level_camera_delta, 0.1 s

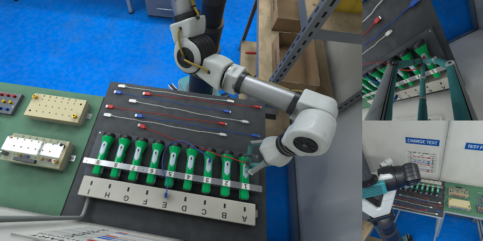R 231 706 160, -17 98 -1, 34 5 -94, 1, tips 0 -6 199, 5 3 198, -7 4 199. Base. Camera 1594, 0 91 42, 100 0 0

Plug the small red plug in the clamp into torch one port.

R498512502501500496499t500510497i489494496m512492495 B500500500
